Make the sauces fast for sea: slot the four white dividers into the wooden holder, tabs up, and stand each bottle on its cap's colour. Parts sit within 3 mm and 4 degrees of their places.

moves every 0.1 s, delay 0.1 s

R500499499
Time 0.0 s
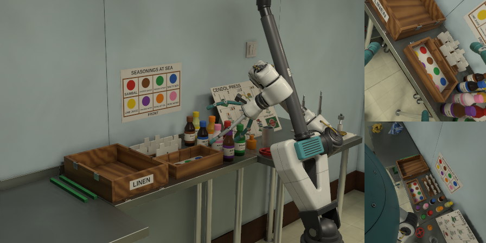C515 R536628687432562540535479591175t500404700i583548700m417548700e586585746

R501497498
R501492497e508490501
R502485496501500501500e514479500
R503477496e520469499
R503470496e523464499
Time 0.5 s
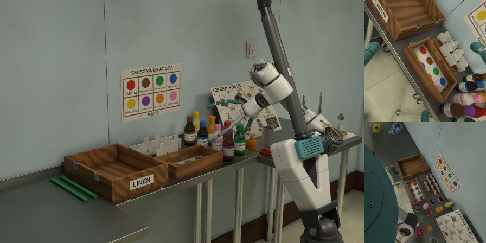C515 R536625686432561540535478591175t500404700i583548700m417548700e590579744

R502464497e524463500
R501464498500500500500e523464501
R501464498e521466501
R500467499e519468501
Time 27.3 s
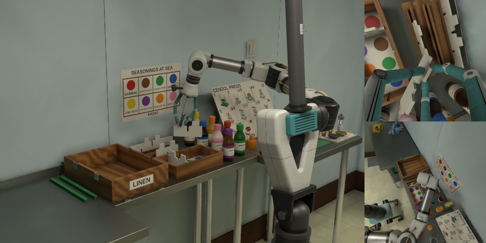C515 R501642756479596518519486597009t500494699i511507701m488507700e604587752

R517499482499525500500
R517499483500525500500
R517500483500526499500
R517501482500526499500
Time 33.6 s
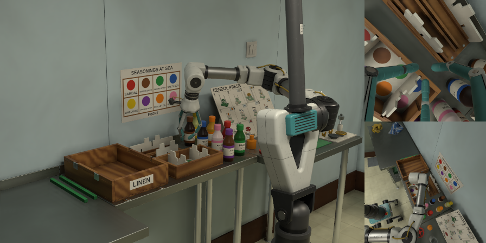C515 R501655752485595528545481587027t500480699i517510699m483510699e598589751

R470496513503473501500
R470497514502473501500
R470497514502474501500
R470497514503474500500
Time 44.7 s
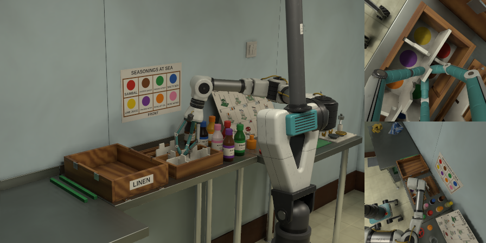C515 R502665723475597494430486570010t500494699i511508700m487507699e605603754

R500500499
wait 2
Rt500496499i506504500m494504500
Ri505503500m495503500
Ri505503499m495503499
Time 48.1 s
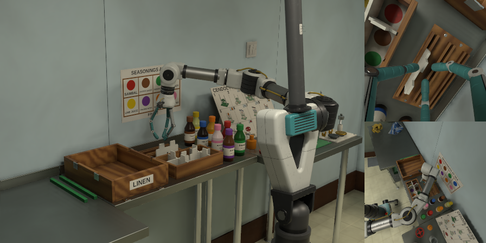C515 R478656750488599507433487573027t500481699i517510700m483510699e575592741

hold
hold
R500502499501500500500
R499506500
R499512500501501500500
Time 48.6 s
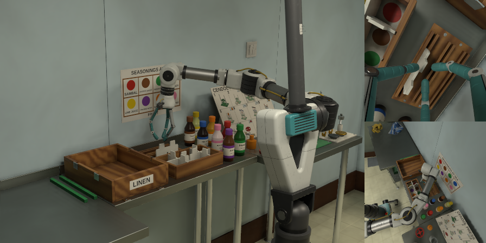C515 R478656750488599508433486573027t500481699i517510700m483510699e575593742

R499517499
R500519498
R501518498
R500515499
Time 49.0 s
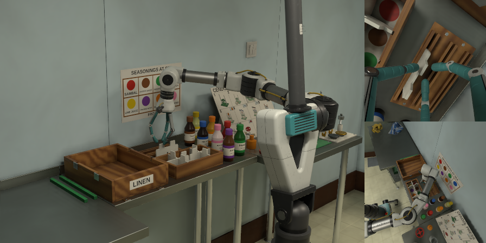C515 R478662750488599508434486574027t500481699i517510700m483510699e575595742

R500511499
R500507499
hold
hold
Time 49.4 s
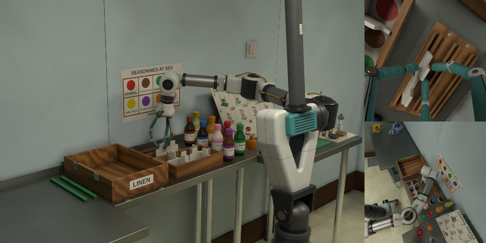C515 R477666751488599508434486574027t500481699i517510700m483510699e575597742

hold
Rt500504502i494497500m506497501
Rt500506501
Rt500507500m505497500
Rt500510498
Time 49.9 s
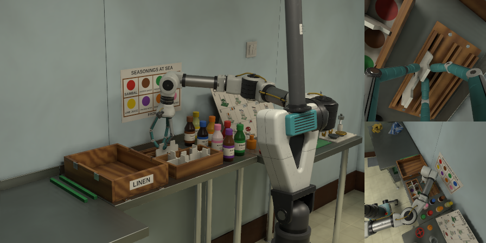C515 R477666751488599508434486574016t500485701i512507700m488508700e576597742

Rt500510498
Rt500509498
Rt500510497i500498500
Rt500512496i501496499m501496500
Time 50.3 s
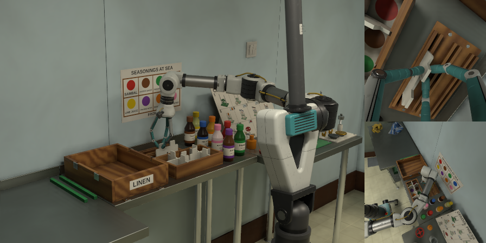C515 R478666751488599508434486574011t500493699i511509700m488509700e576597742

Rt500512495i501494498m501494499
Ri501491498m501491499
Rt500512496i500490498m501489498
Rt500512495i498489498m502489497
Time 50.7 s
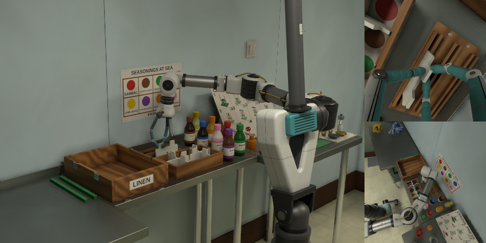C515 R478666751488599508434486574010t500494699i512509699m489508700e576597742

hold
hold
R500494498
R500487498
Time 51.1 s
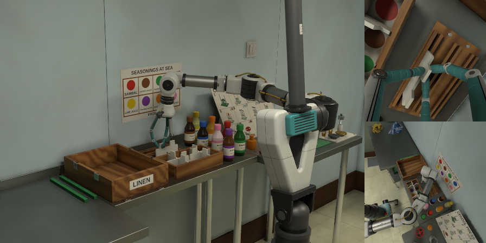C515 R478666751488599508434486574010t500494699i511508699m489508699e576597742

R500477498
R501469498
R502465497501502500500
R503463496501506500500
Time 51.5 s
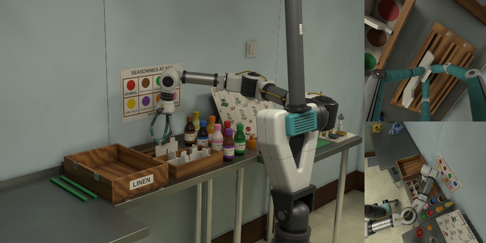C515 R478659751488599508434486574009t500494699i511508699m489508699e576593742

R506466494500511500500
R508469493500515500500
R511474492500519499500
R512478491500522499500
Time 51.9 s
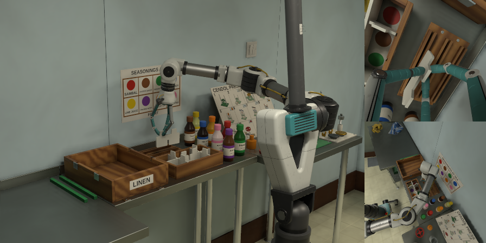C515 R479649749489599510443486581009t500494699i511508699m489508699e576588741

R513483489500524499500
R513487489500525500500
R514490490500525500500
R513491490500525500500
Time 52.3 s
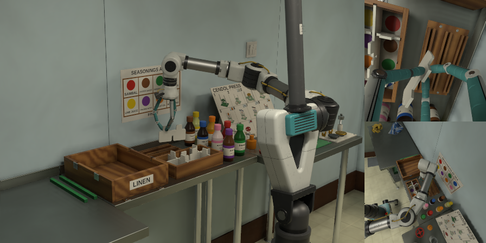C515 R484644746493599512468486594009t500494699i511508699m489508699e578584741

R514493490499525499500
R513495489499525499500
R513496489500525499500
R513497489500525499500
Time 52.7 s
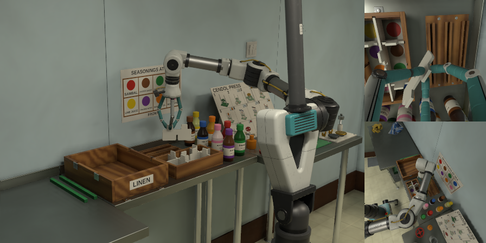C515 R488642744496599513492487599009t500494699i511508699m489508699e579583742

R513497490500525499500
R513498490500525500500
R514498490500525500500
R514499490500525500500
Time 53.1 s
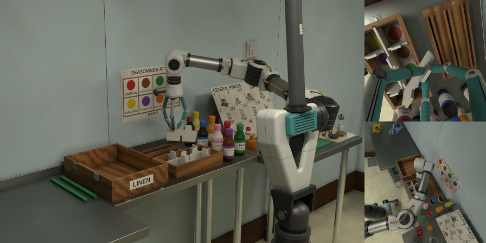C515 R493642741501599513522487597009t500494699i511508699m489508699e580582742

R513499490500525499500
R513501490499526499500
R513502490499525499500
R513503490500525499500
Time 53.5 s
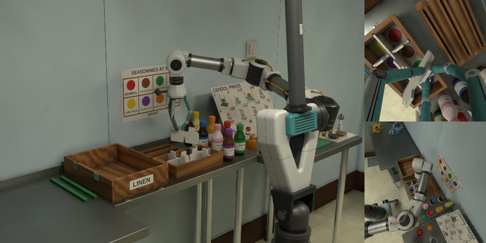C515 R497642738505599512548487587009t500494699i511508699m489508699e581582743

R512504491500523500500
R511505492500521500500
R510507493500518500500
R508509494500514499500
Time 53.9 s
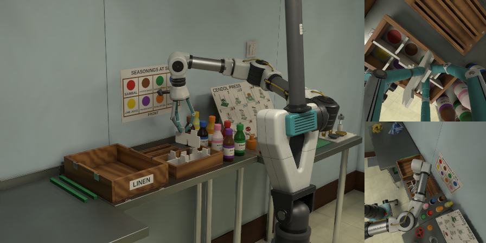C515 R501644736507599511565487575009t500494699i511508699m489508699e583583744

R505511495500510499500e503504502
R503512496
R501509498
hold
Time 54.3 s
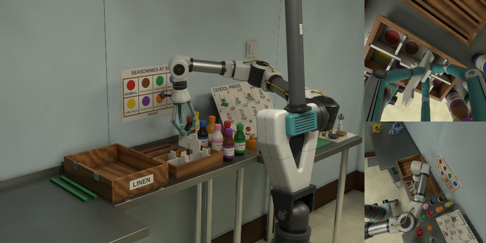C515 R503648734509599510573487567009t500494699i511508699m489508699e583584744

R500501499
hold
hold
R499503499
R499507500
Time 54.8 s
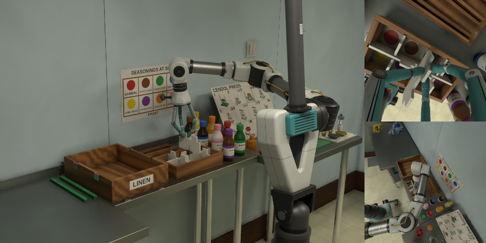C515 R503648734509599509573487567009t500494699i511508699m489508699e583584744

R499510500
R499511500
R500510499
R500509498
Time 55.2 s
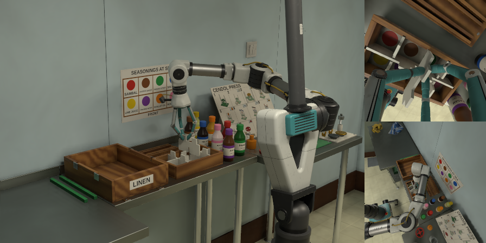C515 R502653735509599509573487567009t500494699i511508699m489508699e583586744

R500509498
R500510498
R500512499
R500514499
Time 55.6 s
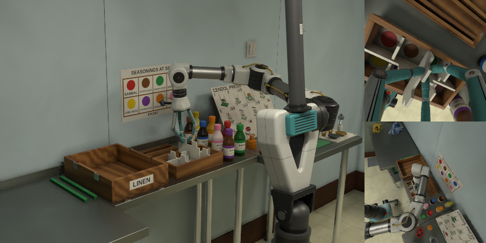C515 R502656735509599509573487567009t500494699i511508699m489508699e583588745

R500516499
R500517499
R500517498500501501500
R500516498
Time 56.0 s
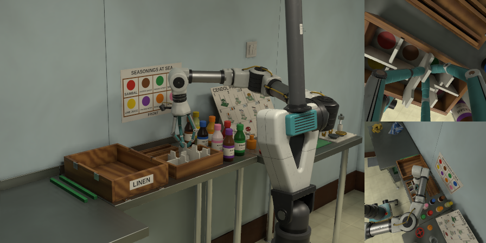C515 R502662735509599509573487567009t500494699i511508699m489508699e583591745

R500514498
R500511499
R499507499
hold
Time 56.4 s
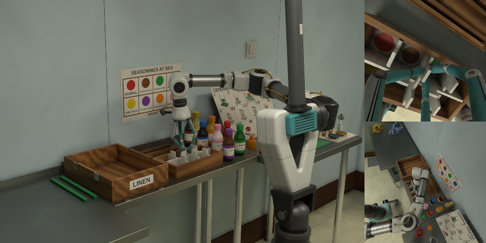C515 R502666735509599509574487566009t500494699i511508699m488508699e583593746

hold
hold
hold
Rt500496499i506504500m494504500
Ri505503500m495503500
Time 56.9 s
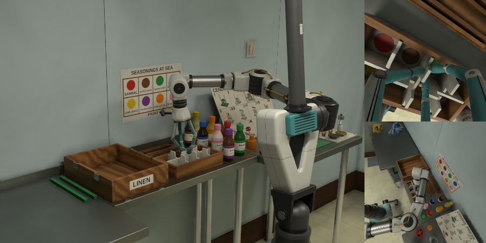C515 R502666735508599509574487566011t500493698i511508699m488508699e583593746

Ri505503499m495503499
Rt500495500i503501500m496502500
Rt500493501i500500501m499501500
Rt500493501i499499501m501500501
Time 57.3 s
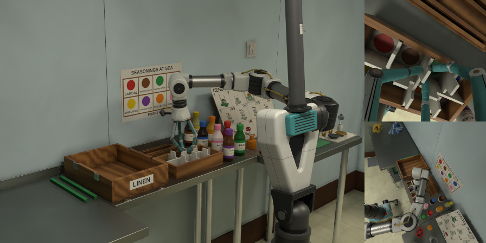C515 R502666735508599509574488566023t500486698i517511699m483511699e583593746

Rt500496501m502499502
Rm504497501
Rm502499500
Rm500500499
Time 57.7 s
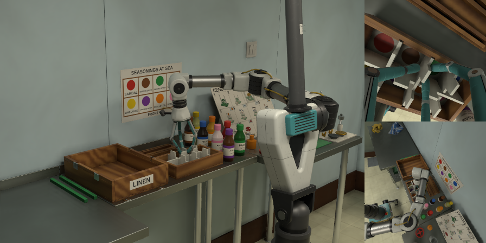C515 R502666735509599509574487566022t500482699i516510700m486509700e583593746

hold
Rm498501500
Rt500499500
Ri501500500
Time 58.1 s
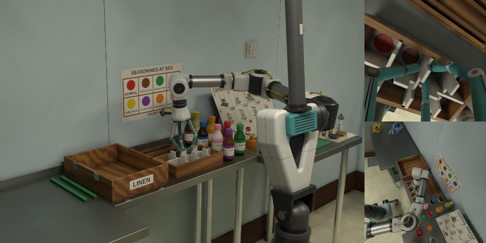C515 R502666735508599509574488566023t500482699i516510700m485510700e583593746

R500496498t500494501i505502500m494502500
R500490498t500489501i510505500m490505500
R501482499t500486500i512506500m487507500
R502473500i509505500m488507500
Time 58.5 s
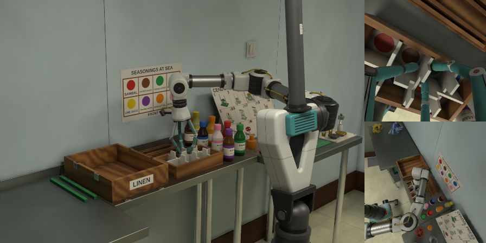C515 R502664735508599509574488566043t500471700i524514700m476513699e583592746

R504466502501502502500m491506500
R508462505500505504500t500499500m496502500
R513463509500509508500m501500500
R518465514500513511500m502498500
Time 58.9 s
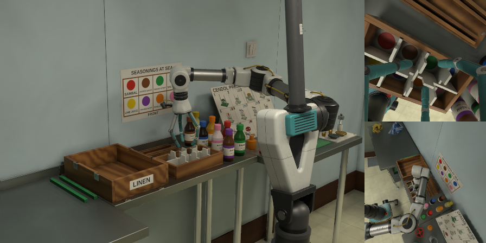C515 R503655736506599509576489564056t500466699i529517700m469518699e587587747

R523469519500515513500m502499500
R525473521500517515500
R527478522500518516500
R528482522500519517500
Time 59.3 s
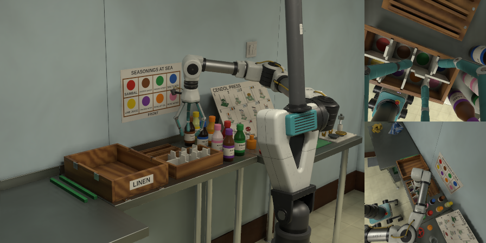C515 R510644743491599510587503549054t500466699i529517700m471517699e603585752

R528485522500519517500
R528487522500519517500
R528489522499519516500e561507506
R528491522499519516500
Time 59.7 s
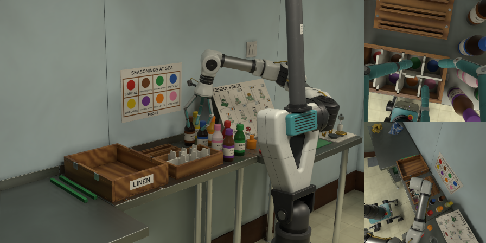C515 R517641750477596513593518532054t500466699i529517700m471517699e622587755

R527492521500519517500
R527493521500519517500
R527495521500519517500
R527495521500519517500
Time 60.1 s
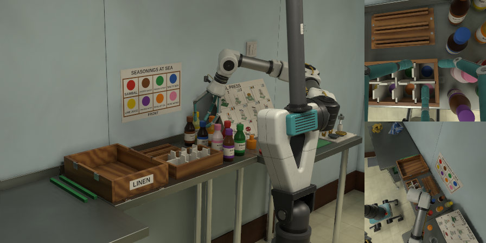C515 R526638758462590521592537510054t500466699i529517700m471517699e640590754

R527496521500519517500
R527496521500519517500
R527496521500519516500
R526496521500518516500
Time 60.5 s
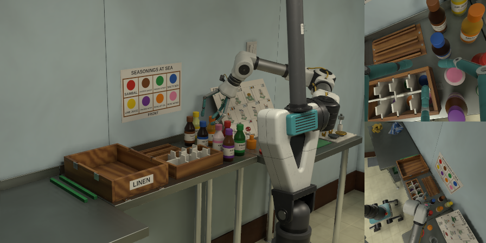C515 R534636766451582530584554492054t500466699i529517700m471517699e657594751

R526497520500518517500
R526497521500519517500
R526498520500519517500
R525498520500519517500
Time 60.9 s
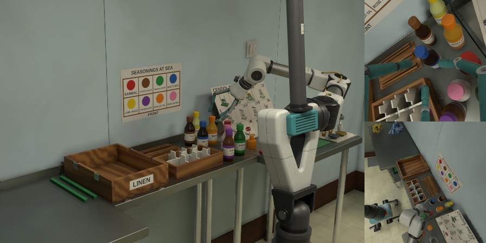C515 R541635772444573540572566478054t500466699i529517700m471517699e670598745

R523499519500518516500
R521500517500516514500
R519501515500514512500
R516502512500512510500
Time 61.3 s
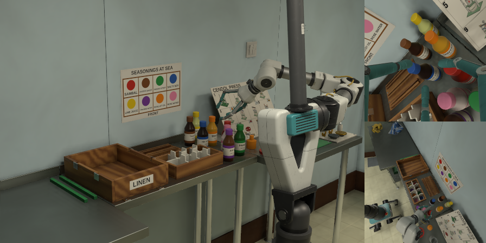C515 R550635780441562552552578465054t500466699i529517700m471517699e680601740

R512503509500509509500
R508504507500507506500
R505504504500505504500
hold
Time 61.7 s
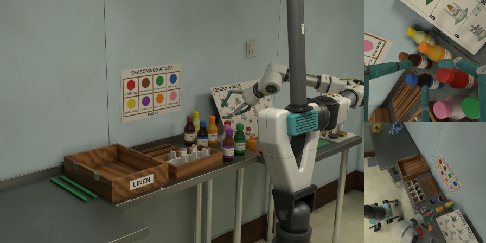C515 R553636783441558557542582461054t500466699i529517700m471517699e684602737

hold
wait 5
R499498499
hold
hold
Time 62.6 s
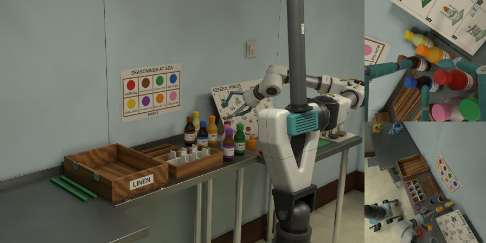C515 R553636784442557558541582460054t500466699i529517700m471517699e684602737

hold
hold
R503498495500499500500
R506497491500498500500
R512496486500497500500
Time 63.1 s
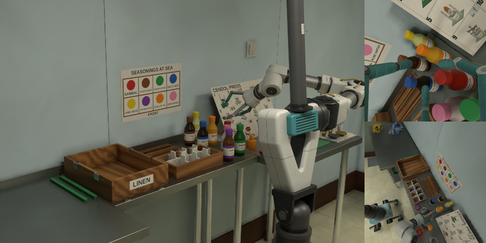C515 R554636783441557557541582460054t500466699i529517700m471517699e684602736

R518494482500496500500
R523493477499495499500
R526493474499495499500
R526496473499495499500
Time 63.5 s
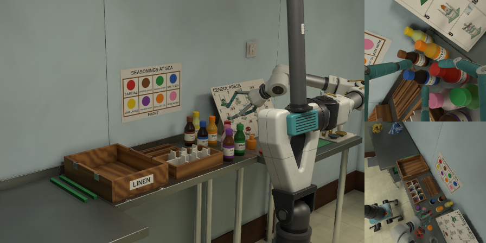C515 R560635777439558554544581462054t500466699i529517700m471517699e692602730

R523499476499495499500
R516504482
R510506488
R505506493
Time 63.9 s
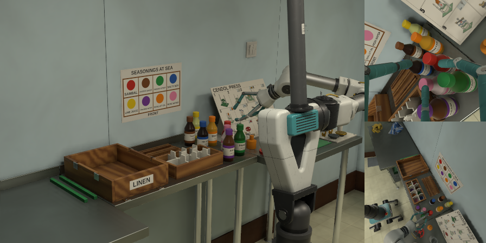C515 R566636770437559551546581463054t500466699i529517700m471517699e699603723

R502503496500499500500
hold
hold
hold
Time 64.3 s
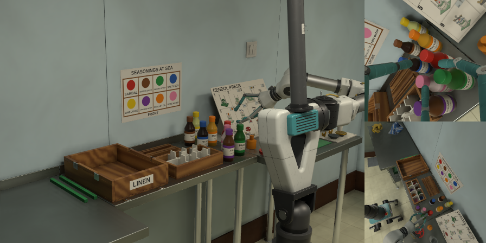C515 R566637770437559551546581463054t500466699i529517700m471517699e700603722

R499503499
R499507500
R498513500
R499517500
R499519499
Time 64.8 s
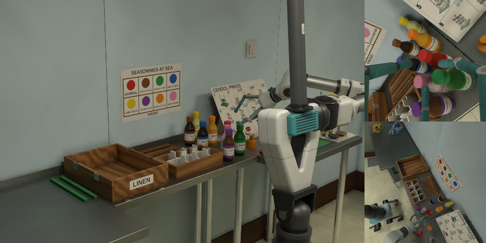C515 R566640770437559551546581463054t500466699i529517700m471517699e700603722

R500519498
R499515498
R500512498
hold
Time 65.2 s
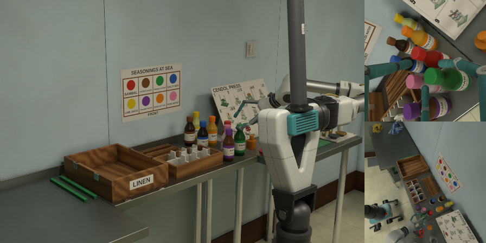C515 R566645770437559551546581463054t500466699i529517700m471517699e700603722

hold
hold
hold
Rt500512500i490494500m510494500
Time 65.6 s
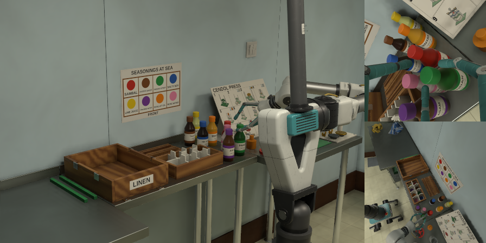C515 R566647770437559551546581463054t500466699i529517700m471517699e700603721

Rt500511501i487492499m513493499
Rt500511501i487492499m513493499
Rt500511500i486492498m513492499
Ri485493497m513493498
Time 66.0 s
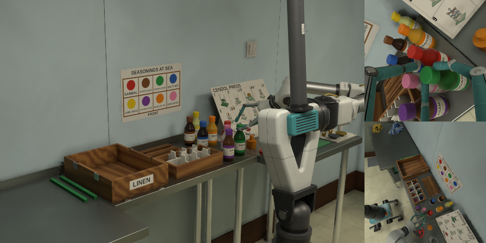C515 R566647770437559551546581463028t500483700i519509700m479510701e700603721

Rm513494498
Ri487496497m514497497
R499498498t500502500
Rt500503499
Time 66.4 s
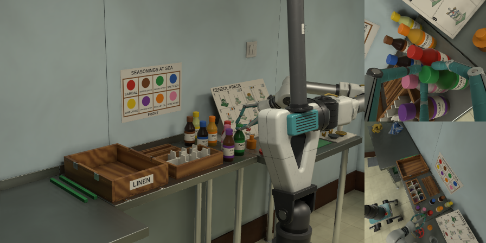C515 R566647770437559551546581463025t500486700i519509701m480510701e700603721

Rt500504499
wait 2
R500493498
R500486498
R500474498
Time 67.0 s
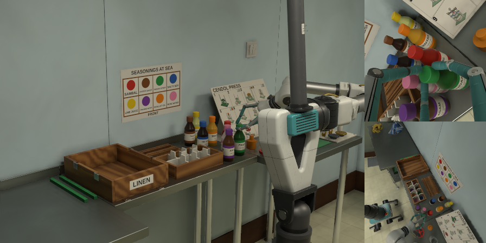C515 R566646770437559551546581463025t500488699i519509701m480511701e700603722

R499463498
R499451498
R498441497
R496432496
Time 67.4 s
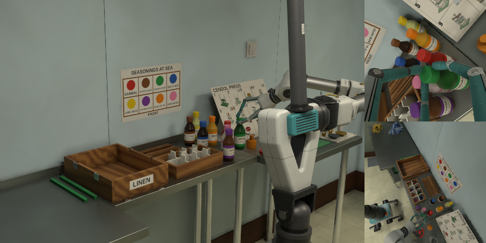C515 R566633770437559551546581463024t500488699i519509701m480511701e699602723

R495428495
R492432493
R490439492e477489520
R486452490
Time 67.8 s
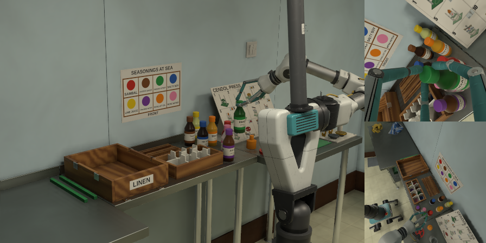C515 R564612769437559550546581463024t500488699i519509701m480511701e692600729

R482464488501501500500
R475478485
R467489481500502500500
R457495476
